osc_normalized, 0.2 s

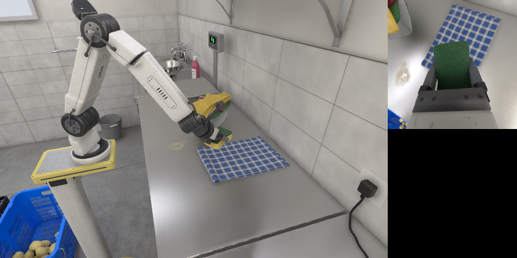R 574 -94 1054, 65 39 -65, 52 -86 0, 55. Camera 321 -734 1501, 21 83 -52, 96 -27 -4

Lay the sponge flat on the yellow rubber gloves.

[0.113, 0.295, 0.106, 0.010, 0.000, 0.044, -0.59]
